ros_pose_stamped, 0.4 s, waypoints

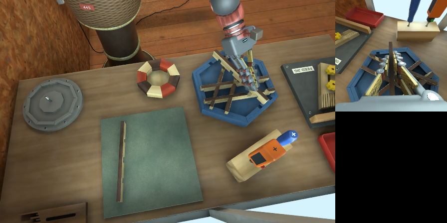R 497 681 108, 53 51 -68, 70 -72 1, 11. Camera 898 464 702, -40 -8 -91, -14 99 -2
pose: {position: {x: 0.4970, y: 0.6806, z: 0.1080}, orientation: {x: -0.849, y: -0.345, z: -0.371, w: 0.148}}
gripper: {position: 0.0109}

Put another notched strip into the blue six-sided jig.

pose: {position: {x: 0.4593, y: 0.7180, z: 0.0973}, orientation: {x: -0.839, y: -0.368, z: -0.366, w: 0.161}}
gripper: {position: 0.0002}
